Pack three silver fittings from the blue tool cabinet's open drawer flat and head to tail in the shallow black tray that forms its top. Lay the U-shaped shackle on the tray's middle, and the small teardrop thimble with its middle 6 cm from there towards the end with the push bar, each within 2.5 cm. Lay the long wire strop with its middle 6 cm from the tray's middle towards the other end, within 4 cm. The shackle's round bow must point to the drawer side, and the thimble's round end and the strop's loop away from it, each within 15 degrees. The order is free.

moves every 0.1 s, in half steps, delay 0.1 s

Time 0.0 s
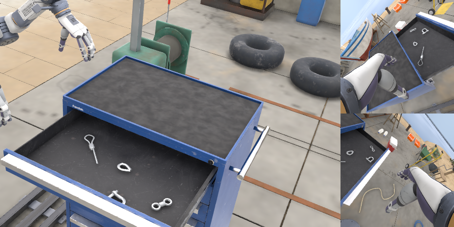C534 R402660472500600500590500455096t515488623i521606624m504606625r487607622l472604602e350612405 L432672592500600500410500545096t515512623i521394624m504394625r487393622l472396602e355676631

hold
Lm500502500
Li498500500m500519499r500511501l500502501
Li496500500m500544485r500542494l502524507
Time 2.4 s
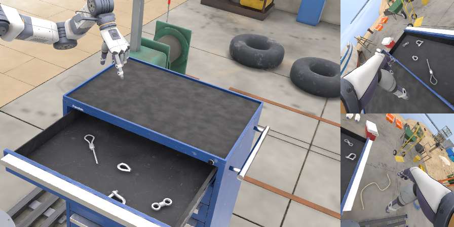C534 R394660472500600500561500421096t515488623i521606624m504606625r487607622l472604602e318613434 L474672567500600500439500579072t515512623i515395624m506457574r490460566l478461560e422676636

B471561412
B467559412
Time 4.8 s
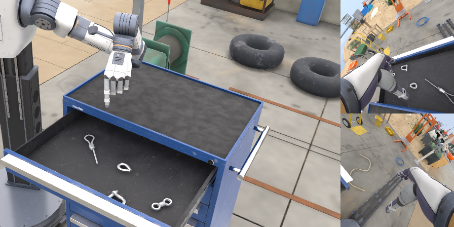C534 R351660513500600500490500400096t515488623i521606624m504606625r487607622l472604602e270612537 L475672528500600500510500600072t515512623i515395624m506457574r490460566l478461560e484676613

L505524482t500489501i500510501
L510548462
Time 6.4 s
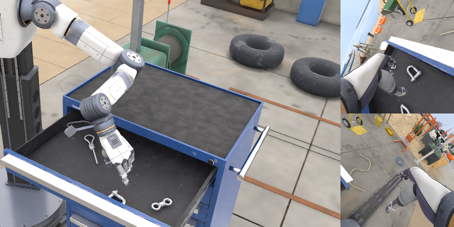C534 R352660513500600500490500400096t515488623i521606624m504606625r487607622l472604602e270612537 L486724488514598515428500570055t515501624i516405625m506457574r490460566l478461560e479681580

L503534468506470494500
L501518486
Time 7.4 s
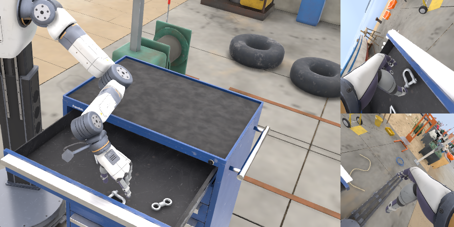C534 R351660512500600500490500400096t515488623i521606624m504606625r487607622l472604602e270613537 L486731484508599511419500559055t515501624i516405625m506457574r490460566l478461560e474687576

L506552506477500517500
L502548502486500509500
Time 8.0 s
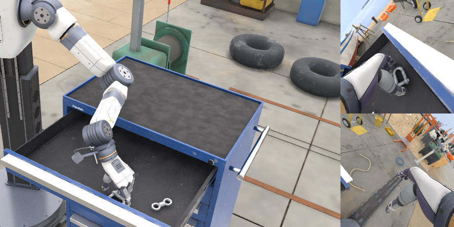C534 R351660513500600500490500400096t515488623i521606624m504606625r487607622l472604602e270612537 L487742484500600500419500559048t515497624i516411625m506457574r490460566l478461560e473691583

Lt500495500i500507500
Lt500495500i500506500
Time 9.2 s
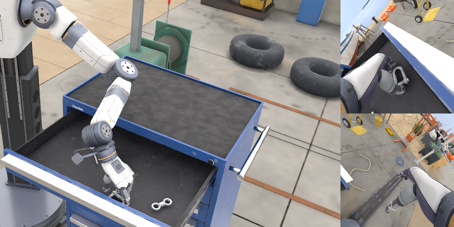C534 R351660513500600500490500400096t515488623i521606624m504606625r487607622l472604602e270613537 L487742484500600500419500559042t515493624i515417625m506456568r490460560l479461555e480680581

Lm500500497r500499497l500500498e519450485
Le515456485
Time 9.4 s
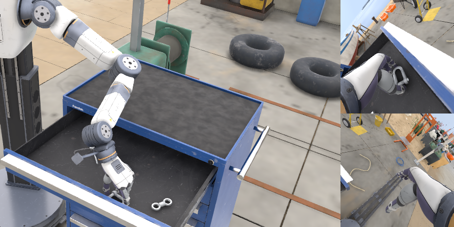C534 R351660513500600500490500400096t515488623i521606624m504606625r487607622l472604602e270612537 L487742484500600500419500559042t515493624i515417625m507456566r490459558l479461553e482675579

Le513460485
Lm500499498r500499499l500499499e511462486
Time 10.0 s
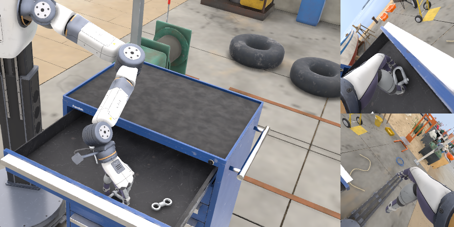C534 R351660513500600500490500400096t515488623i521606624m504606625r487607622l472604602e270612537 L487742484500600500419500559042t515493624i515417625m506455563r490458557l478460552e484664575

hold
hold
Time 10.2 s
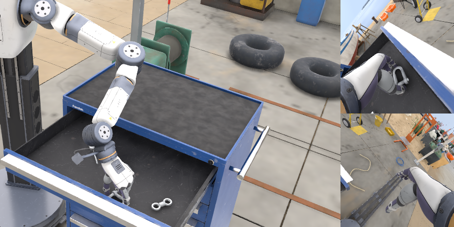C534 R351660513500600500490500400096t515488623i521606624m504606625r487607622l472604602e270612537 L487742484500600500419500559042t515493624i515417625m506455563r490457556l478459551e485664575

hold
L498476500
L500446502
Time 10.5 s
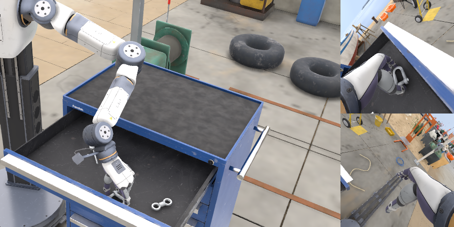C534 R351660513500600500490500400096t515488623i521606624m504606625r487607622l472604602e270612537 L487742484500600500419500559042t515493624i515417625m506455563r490457556l478459551e485663575

L505406512
L509386530
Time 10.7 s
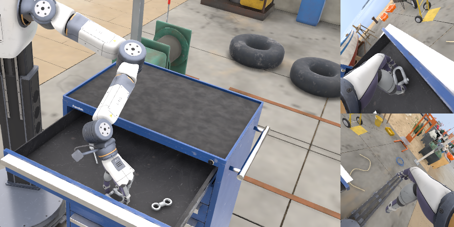C534 R351660513500600500490500400096t515488623i521606624m504606625r487607622l472604602e270612537 L487736484500600500419500559042t515493624i515417625m506455563r490457556l478459551e487659577

L516380557
L523394581
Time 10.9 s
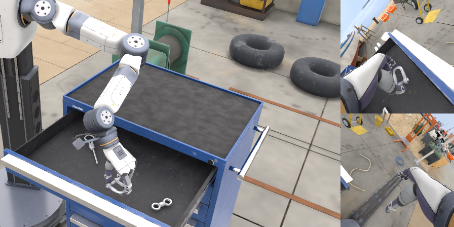C534 R351660513500600500490500400096t515488623i521606624m504606625r487607622l472604602e270612537 L488723488500600499419501559042t515493624i515417625m506455563r490457556l478459551e490650583

L532416601
L537438615
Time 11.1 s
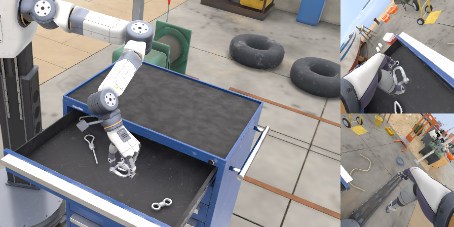C534 R351660513500600500490500400096t515488623i521606624m504606625r487607622l472604602e270613537 L491713497500600499419501559042t515493624i515417625m506455563r490457556l478459551e492638592

L539458624e490372601
L540470632502502502500e476382601
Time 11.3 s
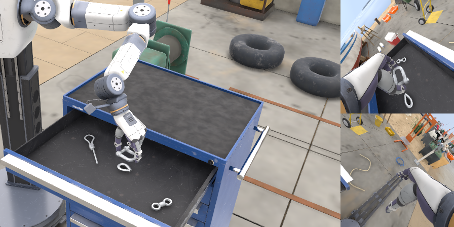C534 R351660513500600500490500400096t515488623i521606624m504606625r487607622l472604602e270612537 L494708509501600499419501559042t515493624i515417625m506455563r490457556l478459551e491625602

L540482632
L540492630502508500500
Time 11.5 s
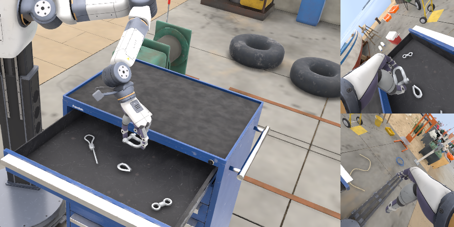C534 R351660513500600500490500400096t515488623i521606624m504606625r487607622l472604602e270612537 L498705522500600500420500559042t515493624i515417625m506455563r490457556l478459551e488614612

L542498630500530500500
L542500630500554502500
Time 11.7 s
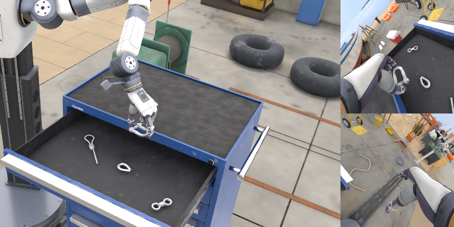C534 R351660513500600500490500400096t515488623i521606624m504606625r487607622l472604602e270612537 L502705535500600500422500562042t515493624i515417625m506455563r490457556l478459551e483606621

L539500626500570502500
L537498619500576500500
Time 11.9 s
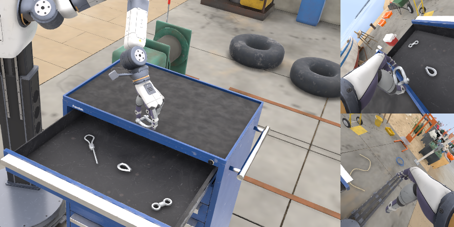C534 R351660513500600500490500400096t515488623i521606624m504606625r487607622l472604602e270612537 L506705549500600500437500578042t515493624i515417625m506455563r490457556l478459551e477597626

L533500609500578500500
L533502607500580500500
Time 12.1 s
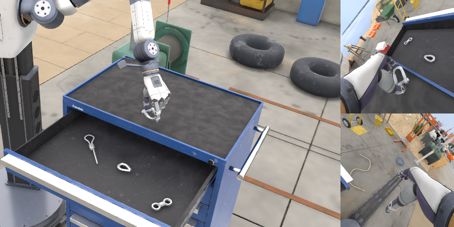C534 R351660513500600500490500400096t515488623i521606624m504606625r487607622l472604602e270612537 L510705561501600500460500591042t515493624i515417625m506455563r490457556l478459551e474592625

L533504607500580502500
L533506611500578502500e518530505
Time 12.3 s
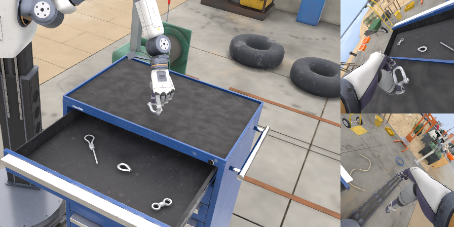C534 R351660512500600500490500400096t515488623i521606624m504606625r487607622l472604602e270612537 L513705571501600500487500599042t515493624i515417625m506455563r490457556l478459551e474592624

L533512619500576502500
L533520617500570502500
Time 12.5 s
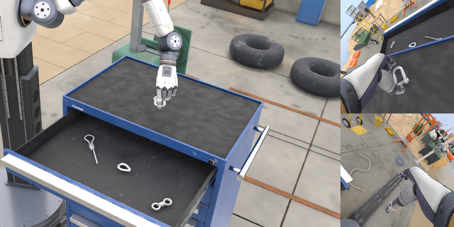C534 R351660513500600500490500400096t515488623i521606624m504606625r487607622l472604602e270613537 L517705583501600500514500599030t515485624i516426625m506455563r490457556l478459551e476596626

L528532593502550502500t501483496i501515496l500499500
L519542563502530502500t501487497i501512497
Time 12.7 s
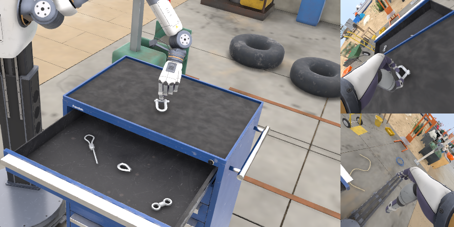C534 R351660513500600500490500400096t515488623i521606624m504606625r487607622l472604602e270613537 L520708596501600500537500593008t516471622i517439622m506455563r490457556l478459551e479602627

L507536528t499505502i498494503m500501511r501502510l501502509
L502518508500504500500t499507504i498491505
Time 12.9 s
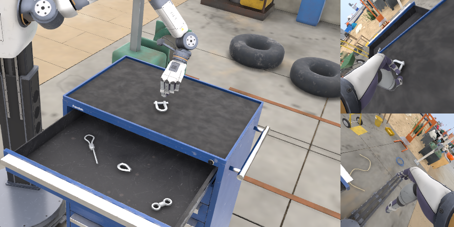C534 R352660513500600500490500400096t515488623i521606624m504606625r487607622l472604602e270613537 L522712601500600500544500590000t517462620i518447620m506456563r489457556l478458551e481606627

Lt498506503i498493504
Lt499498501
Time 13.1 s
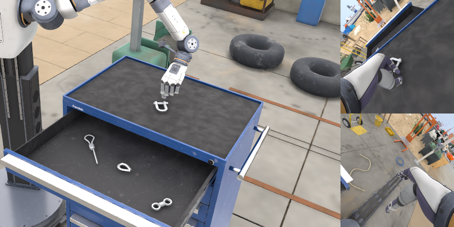C534 R351660513500600500490500400096t515488623i521606624m504606625r487607622l472604602e270613537 L522713601500600500544500590008t515470624i516437625m506457572r490460564l479461559e481607627

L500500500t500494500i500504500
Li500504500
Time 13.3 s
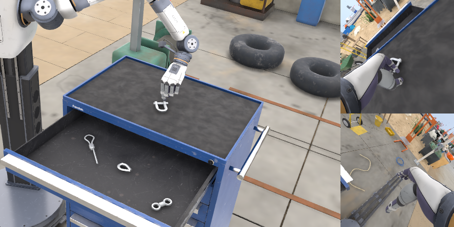C534 R351660513500600500490500400096t515488623i521606624m504606625r487607622l472604602e270613537 L522713601500600500544500590006t515468624i515439625m506457574r491459566l479461560e481607627

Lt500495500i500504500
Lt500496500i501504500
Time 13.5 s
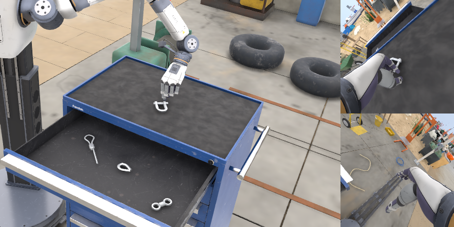C534 R351660513500600500490500400096t515488623i521606624m504606625r487607622l472604602e270613537 L522713601500600500544500590001t515465624i516441625m506456574r491459566l479461560e481607627

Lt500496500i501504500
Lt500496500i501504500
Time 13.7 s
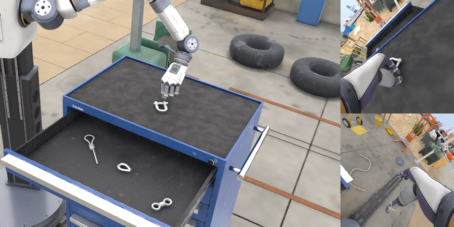C534 R351660513500600500490500400096t515488623i521606624m504606625r487607622l472604602e270613537 L522713601500600500544500590000t515463624i516443625m506456574r491459566l479461560e481607627

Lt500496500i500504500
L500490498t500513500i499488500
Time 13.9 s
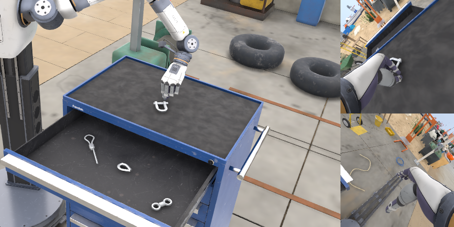C534 R351660513500600500490500400096t515488623i521606624m504606625r487607622l472604602e270613537 L522713601500600500544500590000t515460624i517446625m506456574r491459566l479461560e481607627

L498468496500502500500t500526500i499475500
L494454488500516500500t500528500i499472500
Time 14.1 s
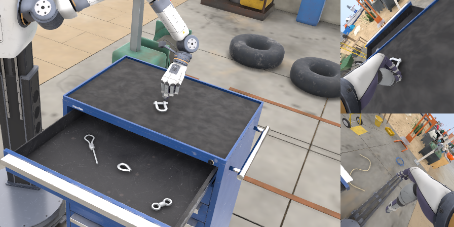C534 R352660513500600500490500400096t515488623i521606624m504606625r487607622l472604602e270613537 L522712601500600500544500590001t515465625i516441626m506456574r491459566l479461560e481605627

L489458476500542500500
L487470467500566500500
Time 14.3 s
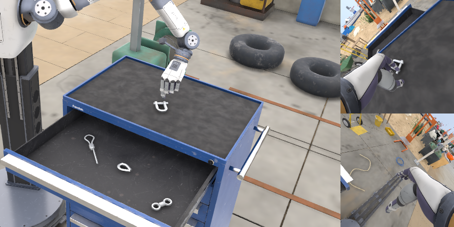C534 R351660513500600500490500400096t515488623i521606624m504606625r487607622l472604602e270612537 L521707600500600500551500586030t515484625i515421626m506456574r491459566l479461560e480602625

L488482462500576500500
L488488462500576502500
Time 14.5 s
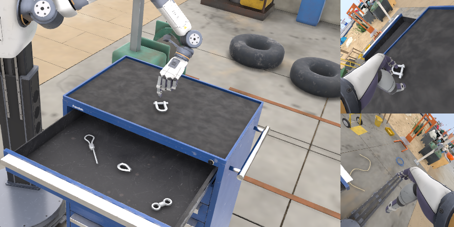C534 R351660513500600500490500400096t515488623i521606624m504606625r487607622l472604602e270612537 L520704596501600500571500571037t515488624i515417626m506456574r491459566l479461560e481603621

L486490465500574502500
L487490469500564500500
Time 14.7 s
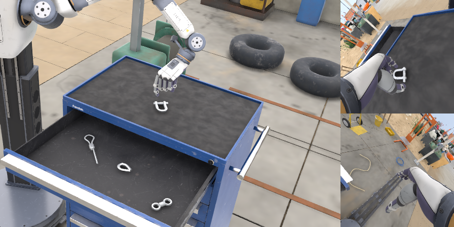C534 R352660513500600500490500400096t515488623i521606624m504606625r487607622l472604602e270612537 L519703592500600500587500549037t515489624i515417626m506456574r491459566l479461560e483604617

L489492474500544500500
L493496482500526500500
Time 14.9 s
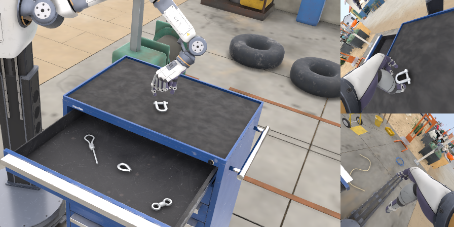C534 R351660513500600500490500400096t515488623i521606624m504606625r487607622l472604602e270612537 L517702589500600500595500530037t515489624i515417626m506456574r491459566l479461560e483604614

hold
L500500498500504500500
